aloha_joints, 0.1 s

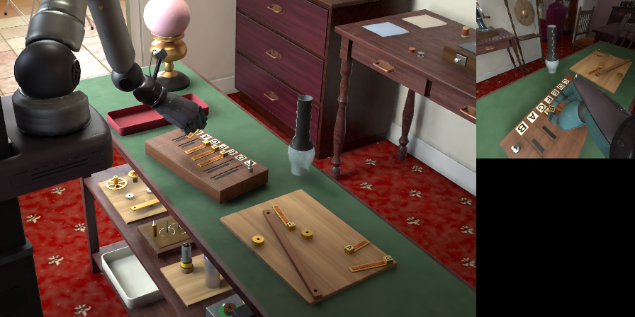R joints -52 58 -11 113 80 -37 39, 494 190 111, 51 25 -82, 45 -89 1, 3, tips 16 34 124, 16 59 125, 7 45 62, -10 42 56, -22 41 51. Torso joints 814. Base. Camera -311 -1161 940, 49 71 -51, 83 -56 2
[-0.900, 1.016, -0.201, 1.975, 1.388, -0.653, 0.688, 0.03, 0.016, 0.034, 0.124, 0.016, 0.059, 0.125, 0.007, 0.045, 0.062, -0.010, 0.042, 0.056, -0.022, 0.041, 0.051, 0.814, 0.000, 0.000, 0.000]

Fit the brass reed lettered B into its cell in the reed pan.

[-0.864, 1.077, -0.048, 1.724, 1.837, -0.844, 0.389, 0.00, 0.018, 0.050, 0.118, 0.019, 0.043, 0.119, 0.007, 0.045, 0.062, -0.011, 0.042, 0.057, -0.021, 0.041, 0.051, 0.813, 0.000, 0.000, 0.000]
